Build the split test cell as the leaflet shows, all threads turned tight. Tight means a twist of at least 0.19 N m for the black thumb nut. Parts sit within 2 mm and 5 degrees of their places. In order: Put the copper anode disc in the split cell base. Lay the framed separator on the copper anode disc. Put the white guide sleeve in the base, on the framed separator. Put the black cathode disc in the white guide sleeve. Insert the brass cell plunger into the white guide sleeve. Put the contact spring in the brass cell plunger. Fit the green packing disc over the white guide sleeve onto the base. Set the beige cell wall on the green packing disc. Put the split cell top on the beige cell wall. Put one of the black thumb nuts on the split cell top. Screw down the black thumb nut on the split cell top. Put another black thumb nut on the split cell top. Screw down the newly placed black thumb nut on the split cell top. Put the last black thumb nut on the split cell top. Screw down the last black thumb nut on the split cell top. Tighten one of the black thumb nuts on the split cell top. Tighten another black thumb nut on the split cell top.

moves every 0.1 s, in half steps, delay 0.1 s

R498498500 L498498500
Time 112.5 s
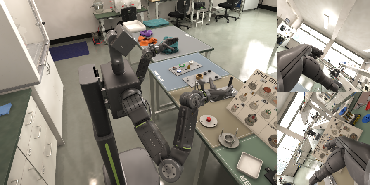C537 R586624423544495589587527458081t513490603i518589604m503590605r489590602l476588586e520678354 L553624549590497457463542417081t513510603i518411604m503411605r489410602l476412586e473704542

R498494500 L498494500
R498482500e500482500 L498482500e500482500
R498464502e500466500 L498464502e498466500
R496446501e502448500 L496446501e500448500
R496432501e506436499 L496434501e508440503
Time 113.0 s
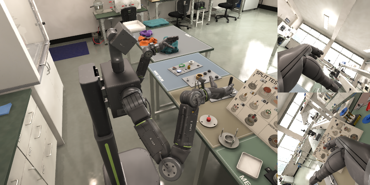C537 R586619423544495589587527458081t513490603i518589604m503590605r489590602l476588586e520673353 L553619549590497457463542417081t513510603i518411604m503411605r489410602l476412586e473699542

R496432499e506436499 L496434499e508440503
R498438500e504440499 L498438500e506442503
R498444500e502444500 L498442500e502444502
R498444500e500446500 L498444502e500446500
R496448499e498448502 L496448501e496448497
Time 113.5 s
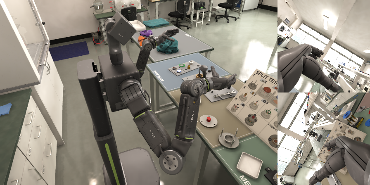C537 R586606423544495589587528458081t513490603i518589604m503590605r489590602l476588586e521660353 L553606549590497457462542417081t513510603i518411604m503411605r489410602l476412586e474687543

R496460499e491460503 L496460501e487456492
R496476501
hold
L498498500
hold
